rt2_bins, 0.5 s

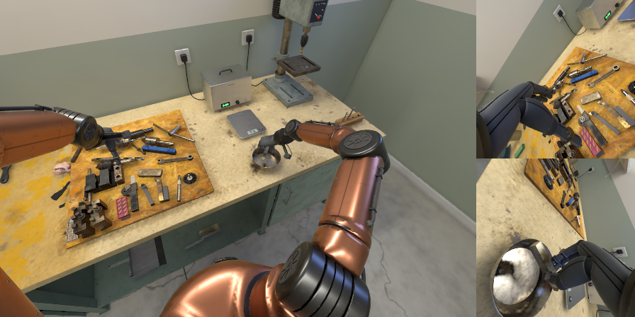R 559 -417 73, 19 -16 -97, 64 76 0, 10, tips 13 26 104, 17 49 106, 3 48 105, -10 47 102. L 583 135 313, 0 0 -100, -100 0 0, 81, tips 13 10 103, 18 -89 104, 3 -89 105, -11 -90 102. Camera 50 -33 776, 57 -27 -77, -43 -90 0

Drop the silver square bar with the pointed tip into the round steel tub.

0 132 123 96 128 128 128 255 128 128 128 128 128 128 128 128 128 128 128 128 128 128 128 128 128 128 0 128 128 128 128 128 128 128 128 128 128 128 128
